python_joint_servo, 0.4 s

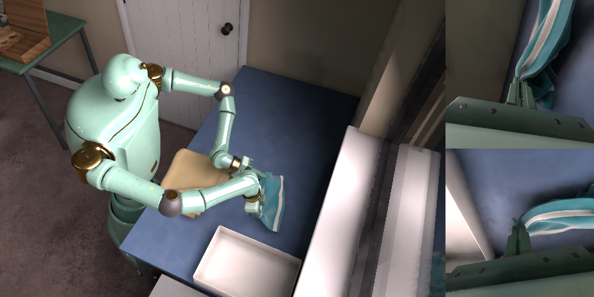R joints 93 11 -98 59 -125 81 22, 647 -72 83, 25 3 -97, -11 99 0, 4. L joints 89 21 -120 97 31 -93 57, 618 112 72, 92 9 -38, -38 -4 -92, 5. Torso joints 297. Base. Camera 734 -777 1338, -20 60 -77, 95 32 0
right.servo_j([1.617, 0.188, -1.702, 1.028, -2.174, 1.420, 0.379])
right.gripper.move(0.004)
left.servo_j([1.551, 0.365, -2.092, 1.692, 0.541, -1.616, 0.993])
left.gripper.move(0.005)
torso.move(0.297)
base.move(0.000, 0.000, 0.000)

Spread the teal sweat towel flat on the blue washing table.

right.servo_j([1.617, 0.188, -1.703, 1.029, -2.175, 1.420, 0.382])
right.gripper.move(0.000)
left.servo_j([1.558, 0.368, -2.088, 1.695, 0.547, -1.612, 0.985])
left.gripper.move(0.020)
